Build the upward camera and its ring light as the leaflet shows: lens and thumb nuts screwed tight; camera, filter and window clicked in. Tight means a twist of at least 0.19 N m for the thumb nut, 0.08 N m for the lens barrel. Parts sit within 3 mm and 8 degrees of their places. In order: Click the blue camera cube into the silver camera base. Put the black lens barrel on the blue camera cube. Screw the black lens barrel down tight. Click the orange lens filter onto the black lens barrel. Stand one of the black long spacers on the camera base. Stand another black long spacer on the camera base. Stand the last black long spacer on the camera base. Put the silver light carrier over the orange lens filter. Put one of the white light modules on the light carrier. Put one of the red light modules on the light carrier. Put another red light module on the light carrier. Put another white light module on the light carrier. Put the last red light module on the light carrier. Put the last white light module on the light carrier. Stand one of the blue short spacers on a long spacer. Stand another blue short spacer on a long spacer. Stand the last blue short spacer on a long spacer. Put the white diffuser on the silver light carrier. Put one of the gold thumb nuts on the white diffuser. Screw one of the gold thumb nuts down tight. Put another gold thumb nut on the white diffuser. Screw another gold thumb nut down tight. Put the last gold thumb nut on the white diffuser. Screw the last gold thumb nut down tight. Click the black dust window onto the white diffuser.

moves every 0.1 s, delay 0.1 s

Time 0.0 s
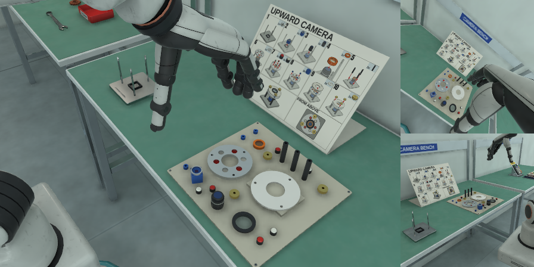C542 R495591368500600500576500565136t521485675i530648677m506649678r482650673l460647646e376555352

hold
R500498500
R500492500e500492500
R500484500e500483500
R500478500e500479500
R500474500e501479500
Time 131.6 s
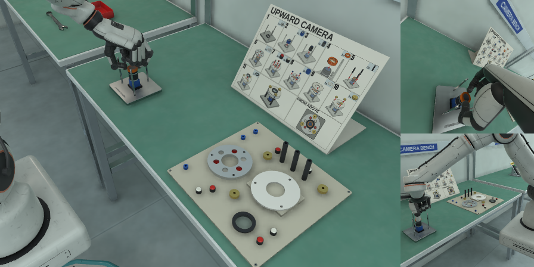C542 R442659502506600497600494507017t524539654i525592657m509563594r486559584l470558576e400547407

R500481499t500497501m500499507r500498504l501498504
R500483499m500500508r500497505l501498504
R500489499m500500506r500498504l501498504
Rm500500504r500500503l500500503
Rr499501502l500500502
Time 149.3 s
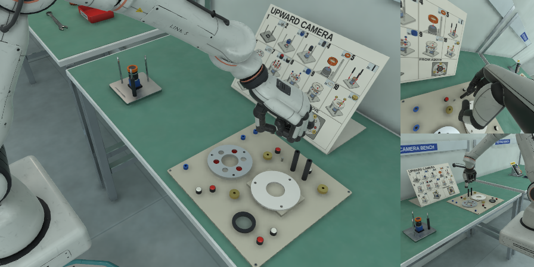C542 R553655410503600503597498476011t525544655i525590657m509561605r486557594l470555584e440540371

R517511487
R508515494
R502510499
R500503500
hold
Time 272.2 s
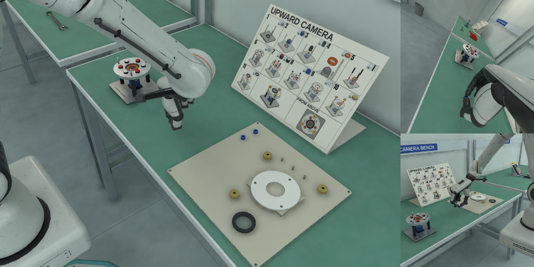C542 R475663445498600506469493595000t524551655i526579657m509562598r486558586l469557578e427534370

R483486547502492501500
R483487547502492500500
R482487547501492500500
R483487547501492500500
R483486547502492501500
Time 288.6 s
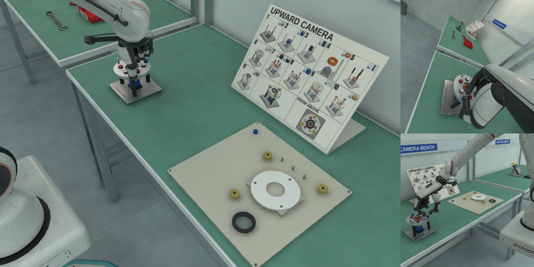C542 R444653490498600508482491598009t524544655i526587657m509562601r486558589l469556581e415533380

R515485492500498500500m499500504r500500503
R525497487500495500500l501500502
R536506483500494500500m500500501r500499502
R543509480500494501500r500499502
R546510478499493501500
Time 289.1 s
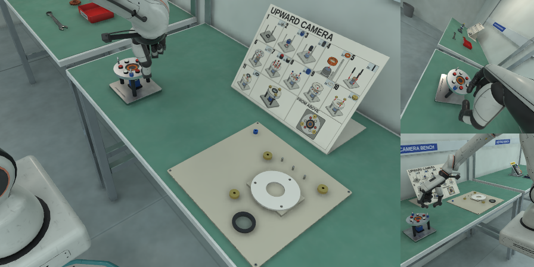C542 R459651483498600509473491596010t524544655i525590657m509562605r486557593l470556584e421534380

R546510477499493500500
R547510477499493500500
R546510478500493500500
R547511477500493500500
R547511477499493500500
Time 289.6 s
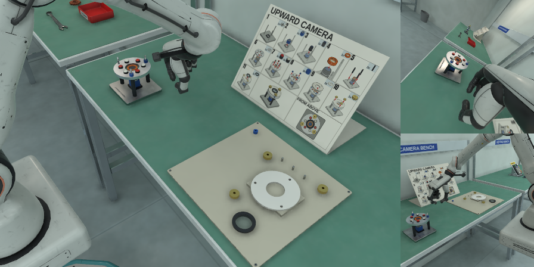C542 R485657471496600509460490591010t524544655i525590657m509562605r486557594l470556584e438542382

R547510477499493499500
R545510478499493499500
R546511478499493500500
R546511479500493500500
R546510478500493499500
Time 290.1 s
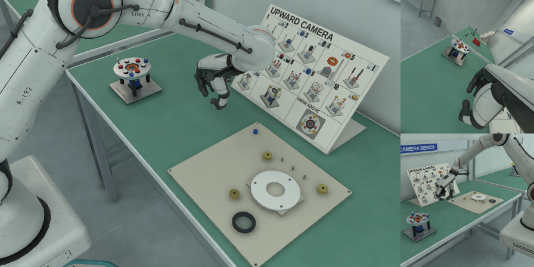C542 R511663459495600508447491585010t524544655i525590657m509562605r486557594l470556584e456557383

R545510478499493500500
R544510479499493500500
R544511479499494499500
R539511482500494499500
R530513486500495499500
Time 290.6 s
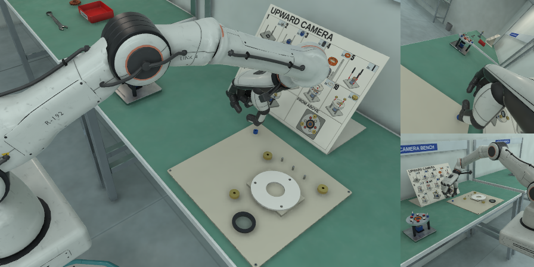C542 R535669447494600507437490577010t524544655i525590657m509562605r486557594l470556584e473580382

R517516492499497499500
R507516497
R501510500
hold
hold
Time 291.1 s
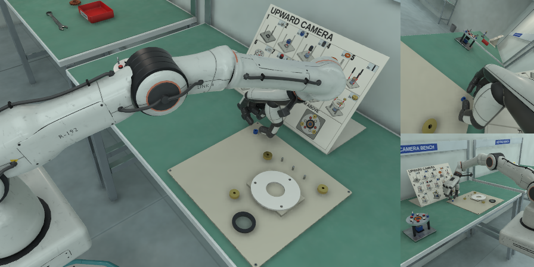C542 R540675445494600506435491575010t524544655i525590657m509562605r486557594l470556584e477591382

hold
hold
hold
R498499501
hold
hold
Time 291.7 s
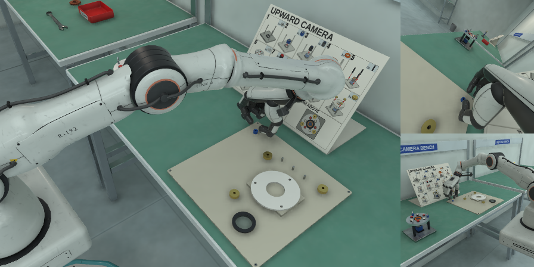C542 R540675446494600506435492575010t524544655i525590657m509562605r486557594l470556584e476590382

hold
R500504498
R500508497501501500500
R500508497
R499505499
hold
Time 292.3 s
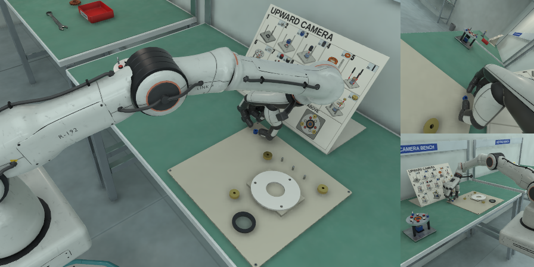C542 R540678445494600507435491576010t524544655i525590657m509562605r486557594l470556584e477591382

hold
hold
hold
Rt500503500i500497500
Rt500505500i500495500
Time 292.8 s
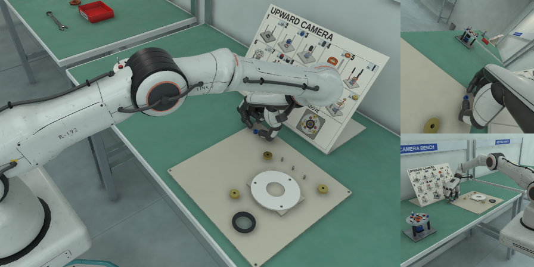C542 R540679445494600507435491576009t524544655i525589657m509562605r486557594l470556584e477591382

Ri500495500
Rt500503500i500494500
Rt500502500i501494500
Rt500503500i501494499
Rt500503500i501494499
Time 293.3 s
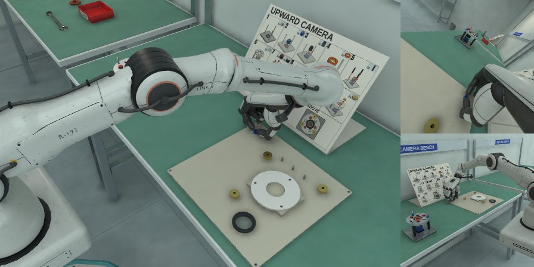C542 R540679445494600507435491576000t524550655i526580657m509561605r486557594l470556584e477591382

Rt500499500i500499500
Rt500501499i500498499m500500499r500500499l500500499
Rm500500496r500500496l500500497
Rt500503499i500497499m500500496r500500496l501500496
Rm500500496r500500496l501501496
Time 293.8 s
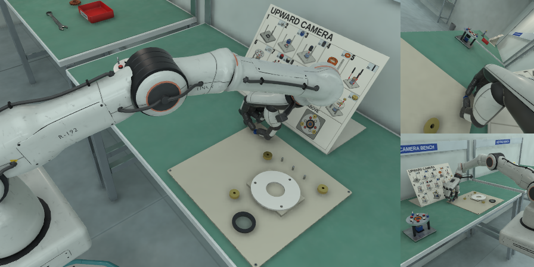C542 R540679445494600507435491576000t524550655i526579657m509562601r486557590l470556582e477591382

Rm500500496r500501497
Rr500501497l500501498
Rr500501498
R500499499
R500494499
R498488500
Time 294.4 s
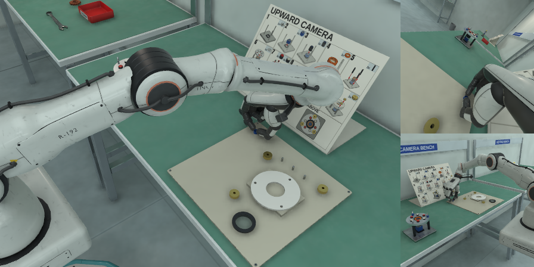C542 R540678445494600507435491576000t524550655i526578657m509562598r486558586l469557578e477591382

R492482504500499500500
R484479508
R474481514500497500500
R465486520500496500500
R458489524500495501500
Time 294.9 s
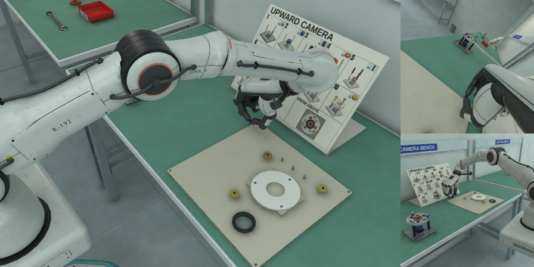C542 R532670450495600507433491574000t524550655i526578657m509562598r486558586l469557578e471578384

R453487526500495501500
R453486526500495500500
R453487526500495500500
R454488526500495501500
R453487527500495501500
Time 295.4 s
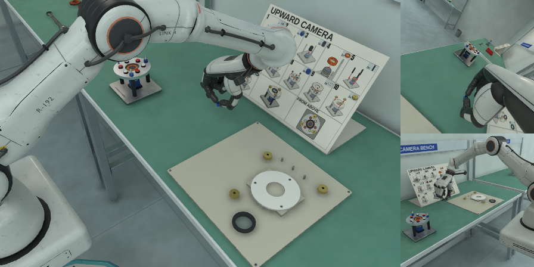C542 R507664464494600506426492567000t524550655i526578657m509562598r486558586l469557578e457563391

R453487526500495501500
R453487526500495501500
R453487526501495501500
R454487525501495501500
R453487526501495501500
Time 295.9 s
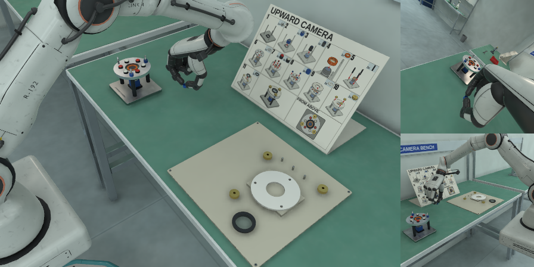C542 R481657479493600505420492560000t524550655i526578657m509562598r486558586l469557578e445555396

R454487526500495500500
R454487526501495500500
R454488525501495501500
R453487525501495501500
R453487526501495501500
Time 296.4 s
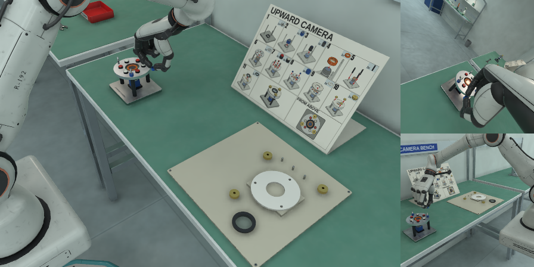C542 R455651494493600504415492552000t524550655i526578657m509562598r486558586l469557578e433552402

R454487525501495501500
R456488525501495501500
R463491520501496500500
R470496516501497500500
R482505509501498501500
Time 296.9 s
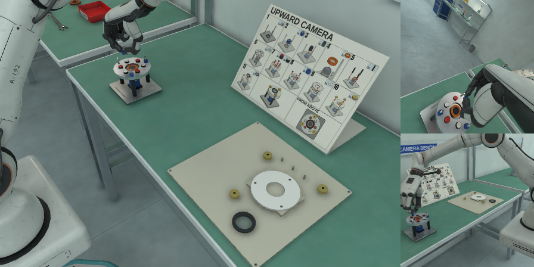C542 R432645507493600504410492544000t524550655i526578657m509562598r486558586l469557578e425553408

R491512504
R497510500
hold
hold
hold
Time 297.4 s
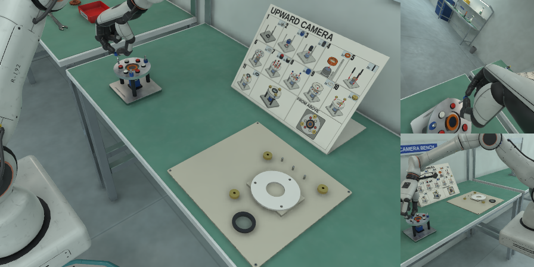C542 R428649510492600504410491542000t524550655i526578657m509562598r486558586l469557578e425555410

hold
R500499499
R501499498
hold
hold
hold
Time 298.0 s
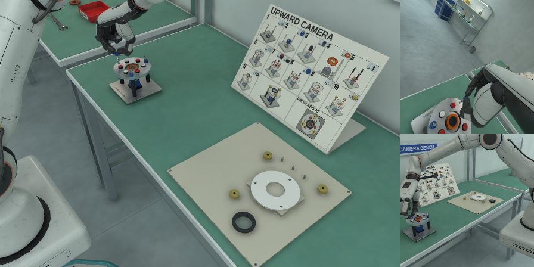C542 R428649510492600504410491543000t524550655i526578657m509562598r486558586l469557578e425555409

R501499498
R501500497
R501502497
R500504498
R500505499
R500504499
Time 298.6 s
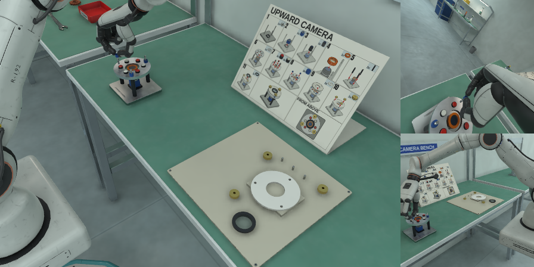C542 R429651509492600504410491543000t524550655i526578657m509562598r486558586l469557578e425555410

R500502498
hold
hold
hold
R500505499
R500511499
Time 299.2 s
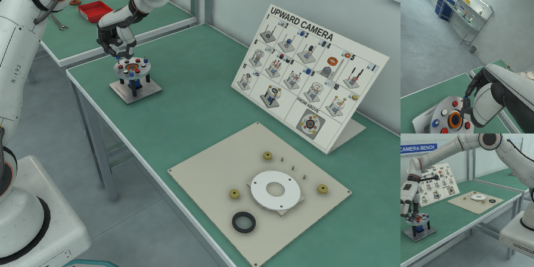C542 R429652509492600504410491543000t524550655i526578657m509562597r486558586l469557578e425556410

R500512499
R500508499m500501499
R500503498
R500500498
hold
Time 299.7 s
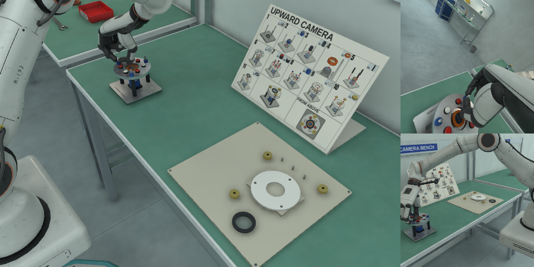C542 R429657509492600504410491543000t524550655i526578657m509563597r486558586l469557578e426557411

hold
Rt500501499i500499499
Rt500499500i500499500
Ri500501500
R500498499t500498500i500502500
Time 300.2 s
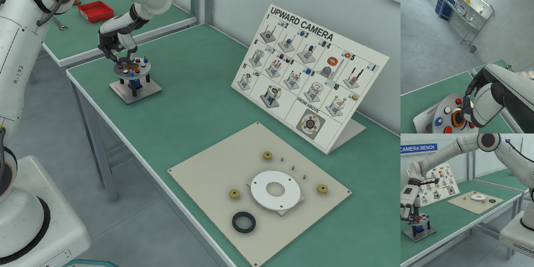C542 R429657509492600504410491543000t524550655i526579657m509563597r486558586l469557578e426557411

R500491499t500497500i500503500
R499483499t500494500i499509500m500500503r500500503l500499502
R499473499l501498504
R500468499t501498500m500500503r500499504l501498504
R500471498m500500503r500500503l500500502
